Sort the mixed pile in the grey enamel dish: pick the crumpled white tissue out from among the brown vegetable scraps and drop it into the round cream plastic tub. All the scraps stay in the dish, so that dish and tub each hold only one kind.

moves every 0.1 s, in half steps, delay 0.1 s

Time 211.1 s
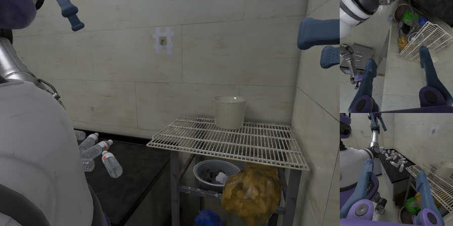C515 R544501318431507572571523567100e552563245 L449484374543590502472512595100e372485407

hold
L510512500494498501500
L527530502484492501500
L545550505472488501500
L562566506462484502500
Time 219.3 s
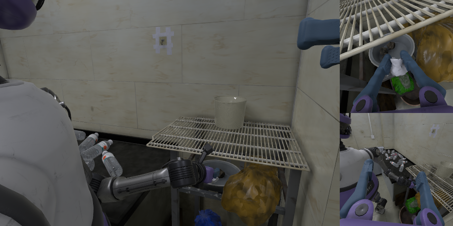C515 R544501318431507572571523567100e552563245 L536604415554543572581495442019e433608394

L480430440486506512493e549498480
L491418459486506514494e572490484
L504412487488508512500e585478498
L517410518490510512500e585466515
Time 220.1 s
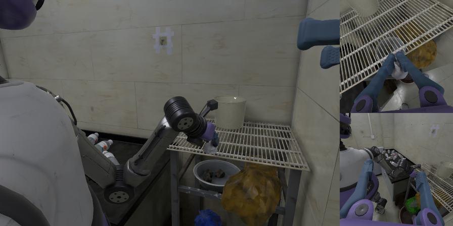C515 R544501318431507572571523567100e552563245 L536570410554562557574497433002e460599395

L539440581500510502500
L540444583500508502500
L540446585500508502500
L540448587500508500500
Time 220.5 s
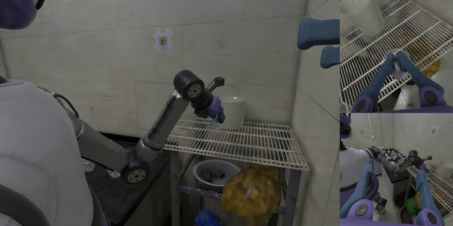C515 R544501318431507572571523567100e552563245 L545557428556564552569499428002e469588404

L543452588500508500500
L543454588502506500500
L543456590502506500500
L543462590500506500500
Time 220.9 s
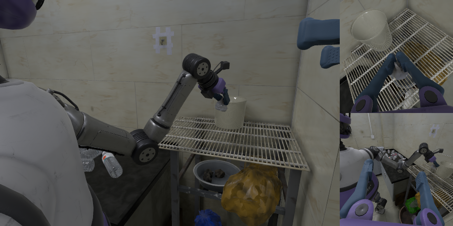C515 R544501318431507572571523566100e552563245 L554546447558565549565499424002e475575412

L544468594500504500500
L544478594502504502500
L541496589
L537512581500502500500
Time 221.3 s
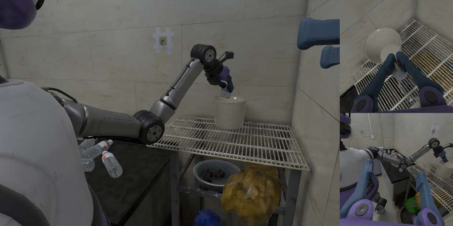C515 R544501318431507572571523566100e552563245 L563539468559567546562500421002e480559417

L531526566500500500500
L522532549
L512524526
hold
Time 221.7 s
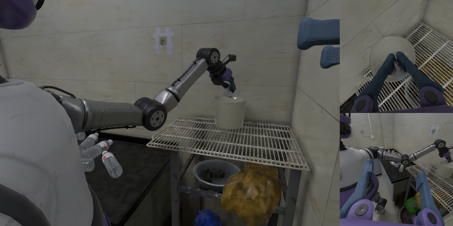C515 R544501318431507572571523566100e552563245 L570543482559567545561499421002e482550419

hold
L500502500500500502500
hold
L500500500
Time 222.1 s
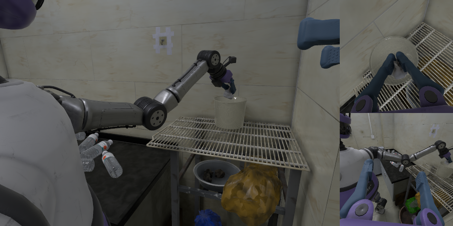C515 R544501318431507572571523567100e552563245 L570544483559567545561500421002e482549419

hold
hold
hold
hold
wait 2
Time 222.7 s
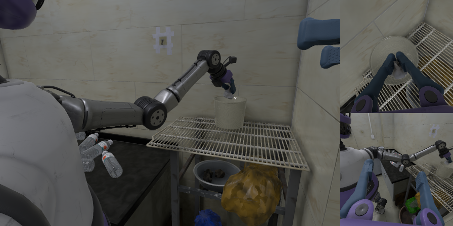C515 R544501318431507572571523567100e552563245 L570544483558567545561500421002e482549419

L504516512
L508532525
L509548531
L509554531
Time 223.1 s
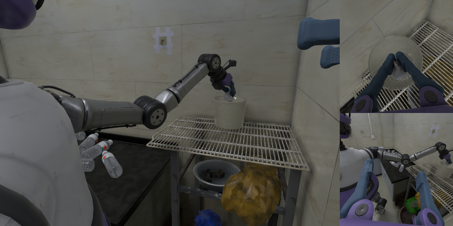C515 R544501318431507572571523567100e552563245 L571549487558568545561500421002e482549420

L508550523
L504536514500500498540
L501520506500500500540
L500506502500500500540
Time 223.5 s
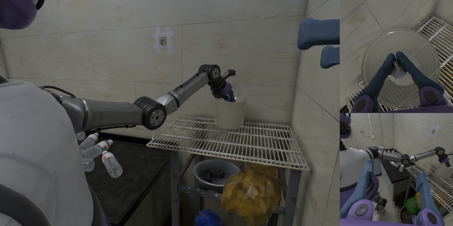C515 R544501318431507572571523567100e552563245 L572559491559568545561500421002e481549420

L500500500502500500540
L500500498500500500527
L500500500
L500496500
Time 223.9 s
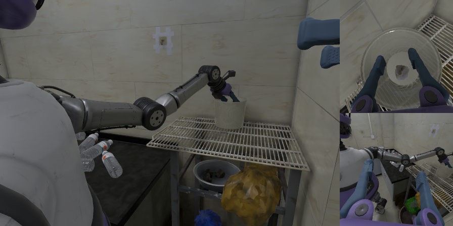C515 R544501318431507572571523567100e552563245 L572559491559568545561500421055e481550420

L493482493
L484462486502500500500
L471448480502500498500
L461440472501500496533
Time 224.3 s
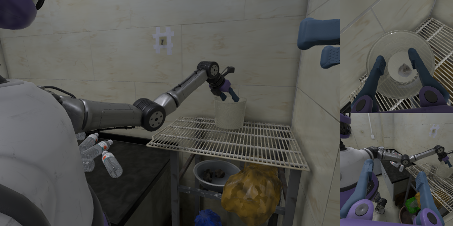C515 R544501318431507572571523567100e552563245 L570553489559567545561500421055e480551420

L452440463503500495500
L447442460505500495540
L445446458505500493539
L447452458503500493500
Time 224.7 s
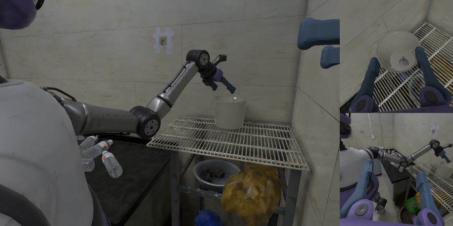C515 R544501318431507572571523567100e552563245 L559540481562563548561500421097e476558422

L454464467503500495500
L466474475502500498500
L482486487
L495498495500500500500
